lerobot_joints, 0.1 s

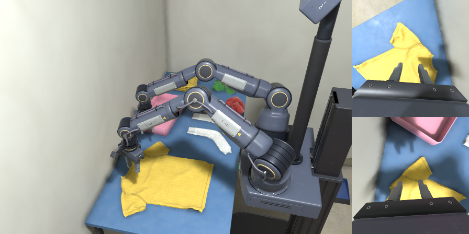R joints -9 74 -1 42 -20 69 79, 664 -107 149, 0 0 -100, -89 -45 0, 43. L joints -25 71 -51 60 32 63 51, 627 170 167, 0 -1 -100, 90 -44 1, 42. Torso joints 591. Base. Camera 163 1032 1159, 23 -76 -60, -96 -27 -3
{"right_j1.pos": -8.7, "right_j2.pos": 73.9, "right_j3.pos": -1.4, "right_j4.pos": 41.5, "right_j5.pos": -19.9, "right_j6.pos": 68.7, "right_j7.pos": 79.3, "right_grip.pos": 39, "left_j1.pos": -25.0, "left_j2.pos": 71.3, "left_j3.pos": -51.2, "left_j4.pos": 59.8, "left_j5.pos": 31.6, "left_j6.pos": 63.3, "left_j7.pos": 51.0, "left_grip.pos": 38, "t1.pos": 591.3, "forward.pos": 0.0, "left.pos": 0.0, "turn_left.pos": 0.0}

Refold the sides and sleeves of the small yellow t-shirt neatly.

{"right_j1.pos": -7.8, "right_j2.pos": 70.8, "right_j3.pos": -0.7, "right_j4.pos": 46.7, "right_j5.pos": -21.0, "right_j6.pos": 66.6, "right_j7.pos": 73.9, "right_grip.pos": 39, "left_j1.pos": -28.1, "left_j2.pos": 68.2, "left_j3.pos": -50.0, "left_j4.pos": 66.7, "left_j5.pos": 30.0, "left_j6.pos": 60.1, "left_j7.pos": 44.8, "left_grip.pos": 41, "t1.pos": 591.3, "forward.pos": 0.0, "left.pos": 0.1, "turn_left.pos": 0.0}
